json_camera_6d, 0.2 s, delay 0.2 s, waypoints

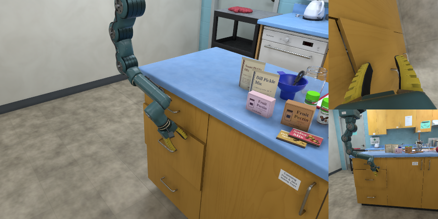R 73 165 1320, 51 67 53, -69 69 -21, 61. Base. Camera 1024, 0 -87 -50
{"arm": {"position": [0.073, 0.165, 1.320], "rotation": [0.509, 0.258, -0.821, -0.691, 0.691, -0.211], "gripper": 0.061}, "base": [0.000, 0.000, 0.000]}

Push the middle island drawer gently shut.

{"arm": {"position": [0.082, 0.161, 1.325], "rotation": [0.509, 0.260, -0.821, -0.689, 0.694, -0.208], "gripper": 0.061}, "base": [0.001, 0.000, 0.000]}
